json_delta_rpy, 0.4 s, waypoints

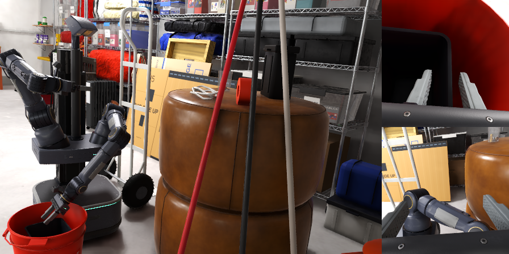R 353 -71 944, -37 92 -13, 93 37 -3, 110. L 357 -246 291, -2 -71 -70, -99 -6 10, 40. Camera 1950 -503 1163, -81 54 -23, 54 84 8

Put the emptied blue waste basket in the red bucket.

{"right": {"position": {"x": 0.0, "y": 0.0, "z": -0.1}, "rotation": {"roll": -0.1, "pitch": -0.1, "yaw": 0.0}}, "left": {"position": {"x": 0.3, "y": 13.8, "z": 63.9}, "rotation": {"roll": 0.1, "pitch": 0.1, "yaw": 0.0}, "grip": 0.48}}
